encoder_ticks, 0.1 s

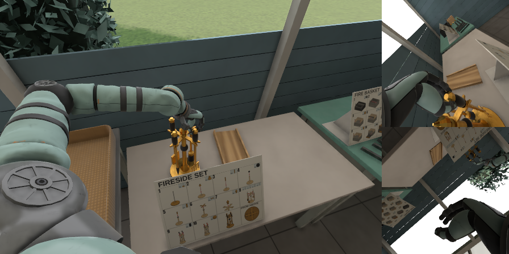R joints -15 65 4 109 -23 13 -12, 460 -438 438, 97 -26 -2, 26 96 -5, 16, tips 13 25 105, 20 54 105, 6 53 105. L joints 50 74 -63 105 74 -51 47, 491 294 336, -1 1 -100, -95 31 1, 17, tips 13 -24 104, 20 -53 105, 6 -53 105. Torso joints 410. Base. Head 32 44. Camera 65 43 830, 61 38 -69, 53 -85 0
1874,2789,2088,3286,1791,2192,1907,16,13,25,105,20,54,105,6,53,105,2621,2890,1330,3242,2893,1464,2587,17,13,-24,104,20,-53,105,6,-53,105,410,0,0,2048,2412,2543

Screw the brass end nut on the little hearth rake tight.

1873,2789,2089,3288,1792,2190,1907,16,13,25,105,20,54,105,6,54,105,2627,2884,1339,3139,3238,1514,2018,2,13,-42,98,18,-43,102,5,-43,101,410,0,0,2048,2411,2543
